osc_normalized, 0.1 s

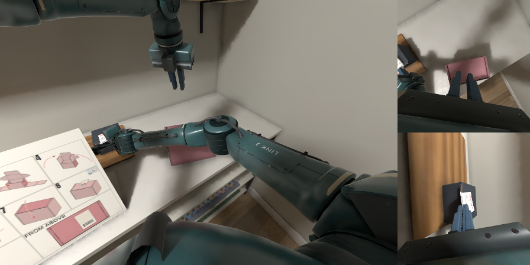R 607 237 920, 68 59 -43, 33 28 90, 0. L 549 -74 1146, 26 -11 -96, -43 -90 -1, 15. Base. Head -15 41. Camera 110 -22 1320, 72 -20 -66, -27 -96 0

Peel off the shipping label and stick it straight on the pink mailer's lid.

[-0.013, -0.005, 0.044, 0.000, 0.000, 0.000, 0.96, 0.000, 0.000, 0.000, 0.000, 0.000, 0.000, 0.74, 0.000, 0.000, 0.000, 0.000, 0.000]
